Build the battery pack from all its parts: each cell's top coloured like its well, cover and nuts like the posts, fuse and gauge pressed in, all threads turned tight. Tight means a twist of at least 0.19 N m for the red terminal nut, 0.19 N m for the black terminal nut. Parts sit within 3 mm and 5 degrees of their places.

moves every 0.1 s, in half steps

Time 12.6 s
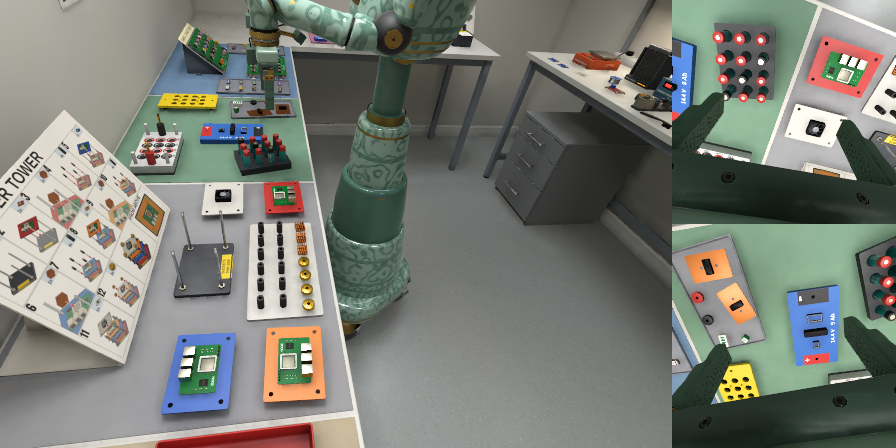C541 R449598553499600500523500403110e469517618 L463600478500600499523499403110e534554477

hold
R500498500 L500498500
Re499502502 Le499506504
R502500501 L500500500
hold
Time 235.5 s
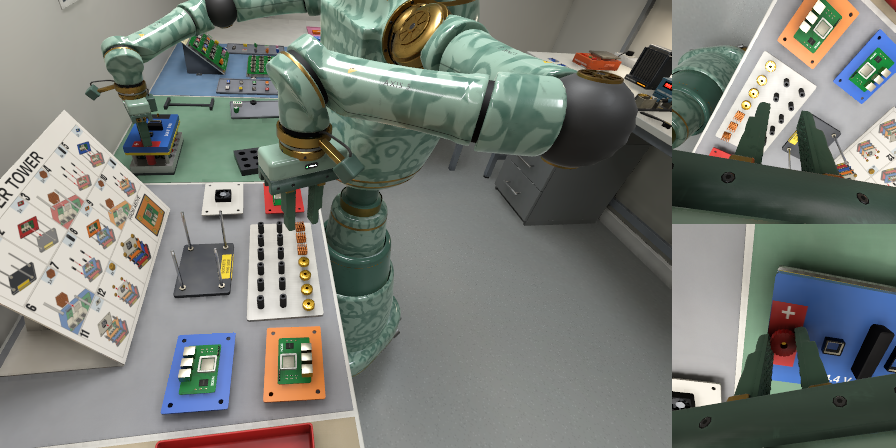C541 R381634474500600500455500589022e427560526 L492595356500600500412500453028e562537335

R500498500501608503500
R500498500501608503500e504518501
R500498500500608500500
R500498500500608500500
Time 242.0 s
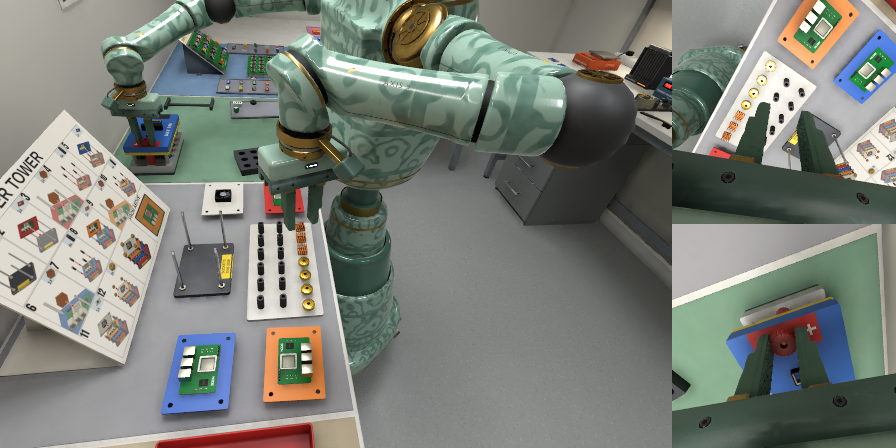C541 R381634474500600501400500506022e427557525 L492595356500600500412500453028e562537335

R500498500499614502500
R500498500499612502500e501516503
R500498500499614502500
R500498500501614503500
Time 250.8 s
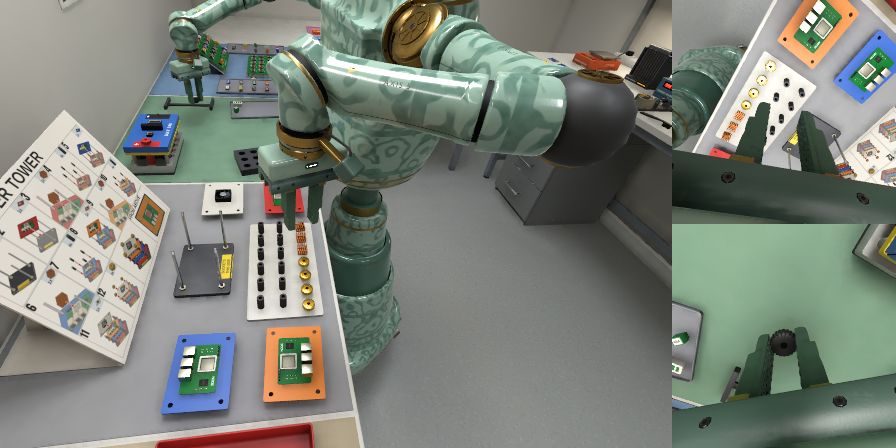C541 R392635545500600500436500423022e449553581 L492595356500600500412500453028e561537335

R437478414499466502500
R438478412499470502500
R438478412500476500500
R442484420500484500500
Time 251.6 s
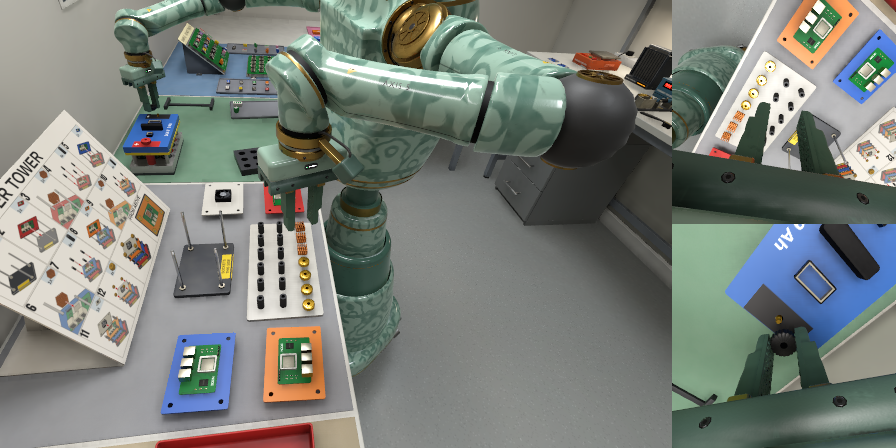C541 R371630516500600500457500409022e431555551 L492595356500600500412500453028e561537335

R501500503
hold
R507502498
R520502492499500502500
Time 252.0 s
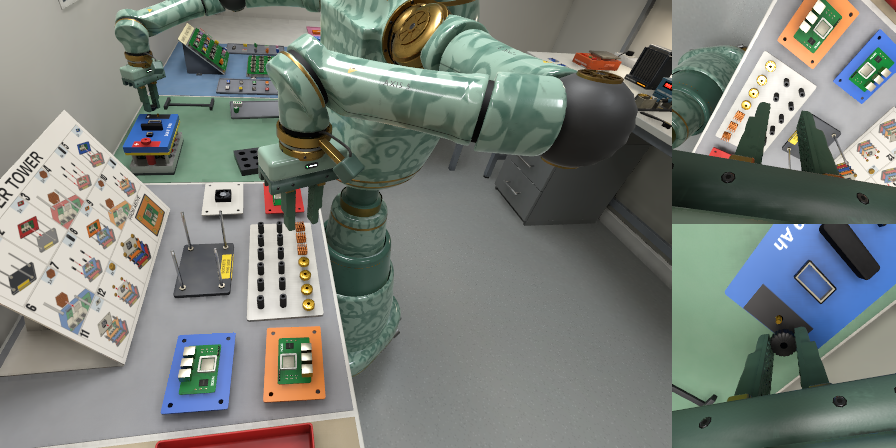C541 R371630516500600500457500410022e431555552 L492595356500600500412500453028e562537335

R524504494
R514504496
R504508499
R500510500
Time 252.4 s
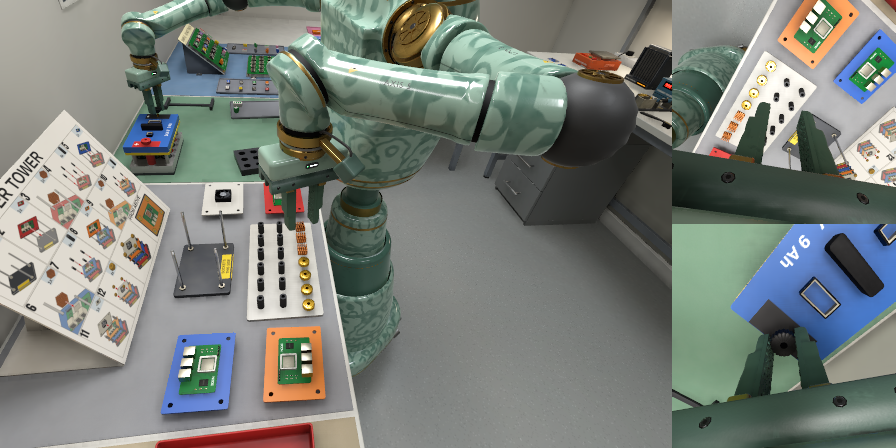C541 R374631515499600500457499410022e432555554 L492595356500600500412500453028e562537335

R500512500
R500512500
R500512500
hold
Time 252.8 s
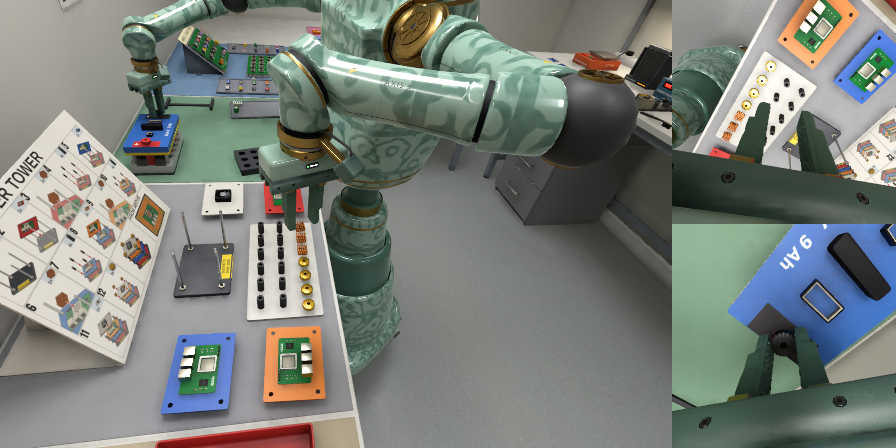C541 R374633515499600500457499410022e432556554 L492595356500600500412500453028e561537335

hold
R500506500500546500500
R500506500500590500500
R500506500500612500500
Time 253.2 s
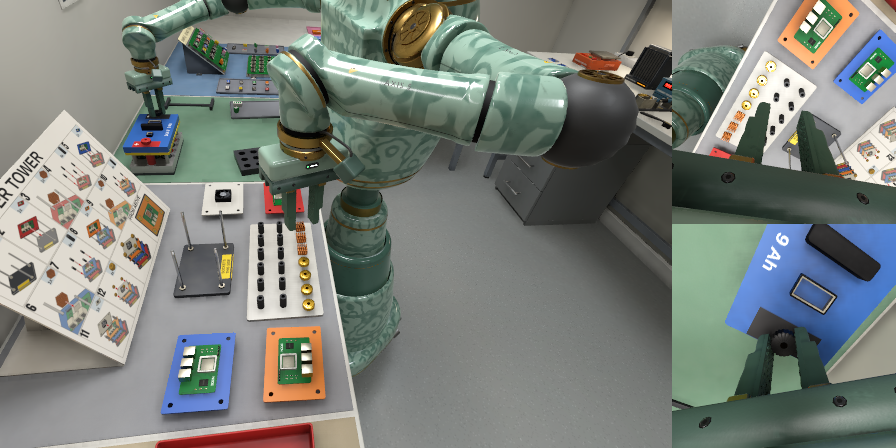C541 R374633515499600500432499427022e432557554 L492595356500600500412500453028e561537335

R500506500500614500500
R500506500500614500500
R500504500500614500500
R498504499500614500500
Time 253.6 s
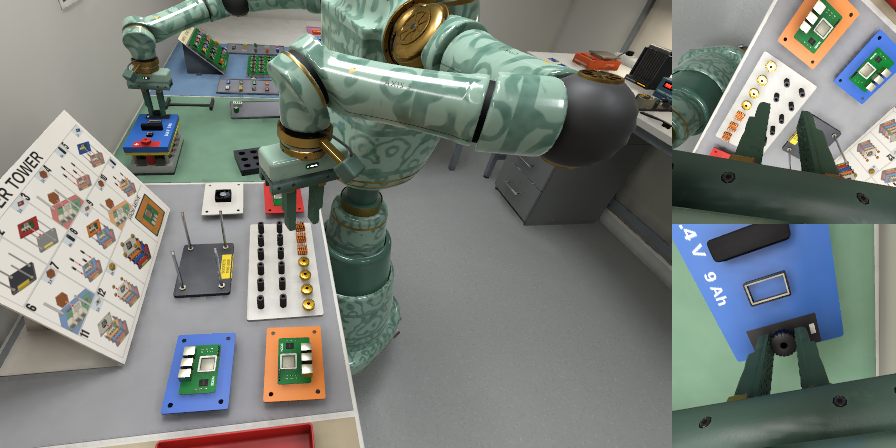C541 R374633515499600500400499500022e432559554 L492595356500600500412500453028e561537335

R498504499500614500500
R498504499500614500500
R498504499500614500500
R498504499500614500500
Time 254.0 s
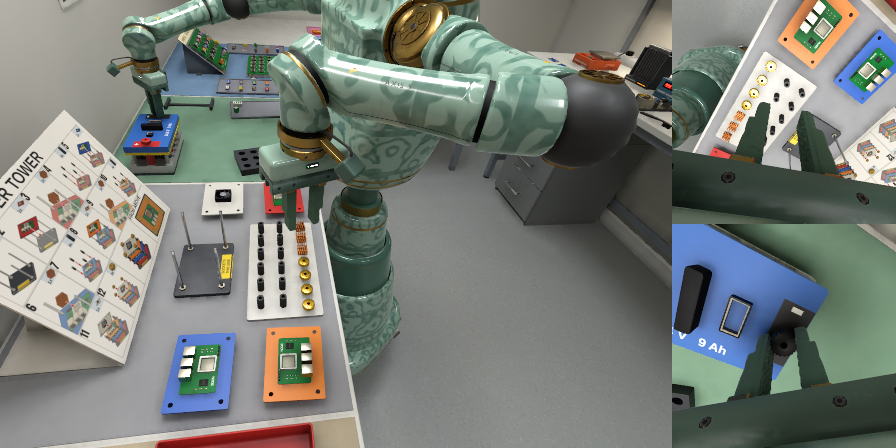C541 R374633515499600500432499573022e433561554 L492595356500600500412500453028e561537335

R498504499500616500500
R498504499500616500500
R498504499499614502500
R498504499499614502500
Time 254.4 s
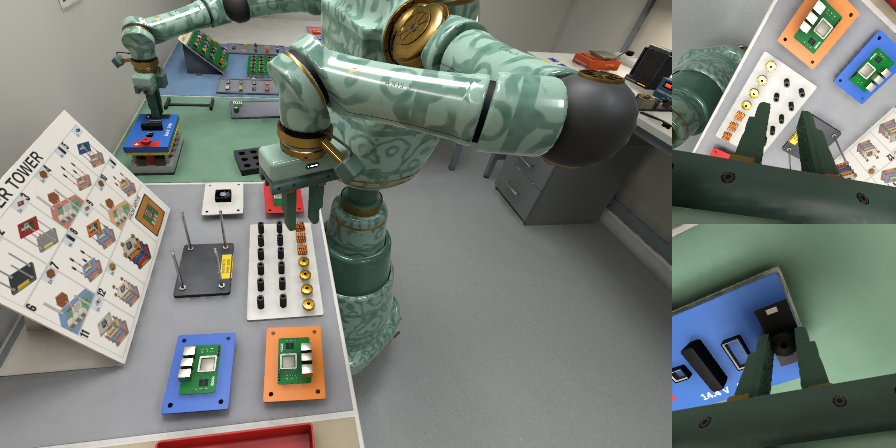C541 R374633515499600500508500600022e433563554 L492595356500600500412500453028e562537335

R498504499498614499500
R498504499498614499500
R497504501499614502500
R497504501500614500500
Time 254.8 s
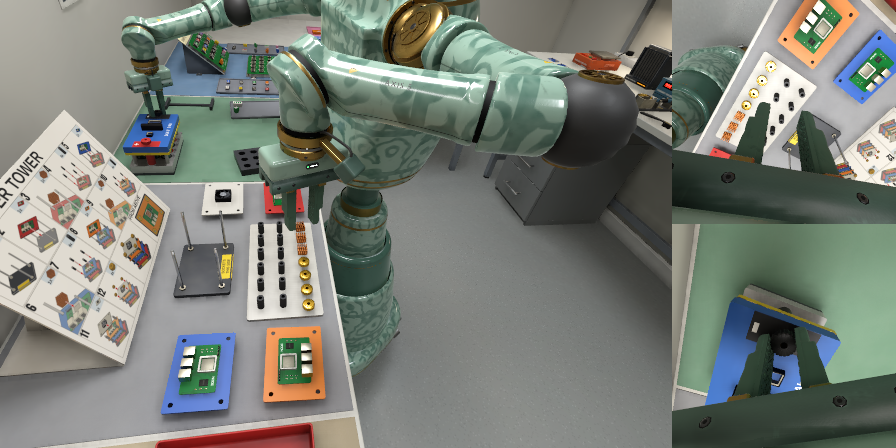C541 R374633515499600500579500562022e434565554 L492595356500600500412500453028e562537335

R497504501500614500500
R497504501500614500500
R497504501500614500500
R499504502500614500500
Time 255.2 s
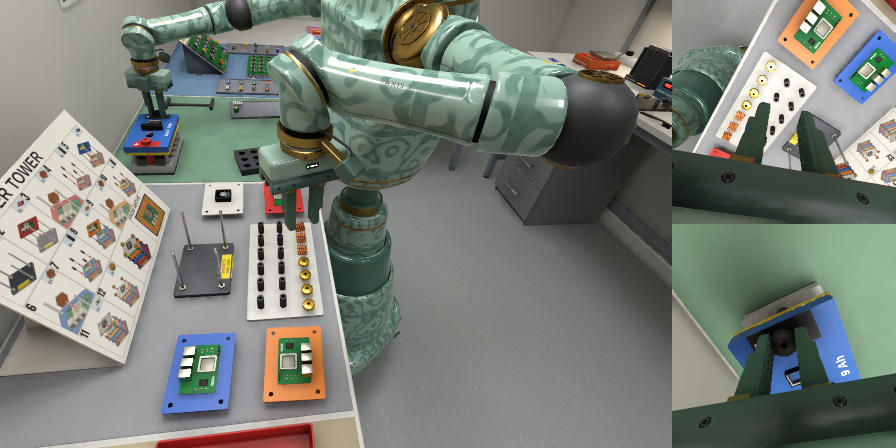C541 R374634515500600500599500484022e435568553 L492595356500600500412500453028e562537335

R499504502500614500500
R500504500500616500500
R500504500500608500500
R500504500500570500500
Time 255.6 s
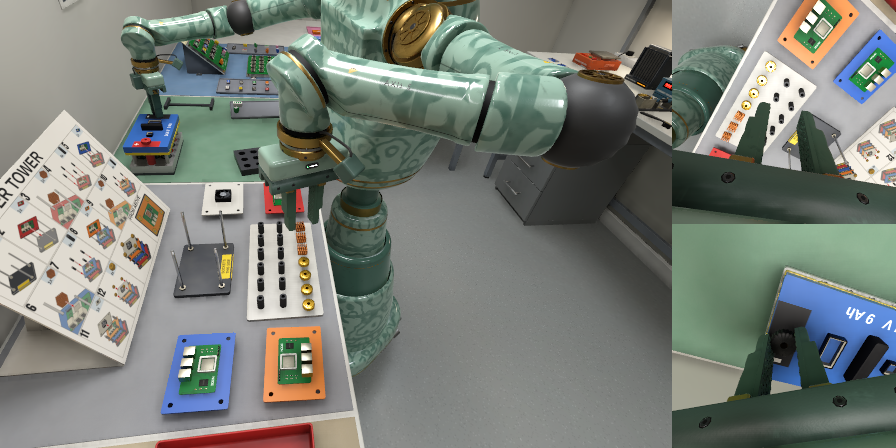C541 R374634515499600500557500418022e436571553 L492595356500600500412500453028e561537335

hold
hold
hold
R500504500500500500512
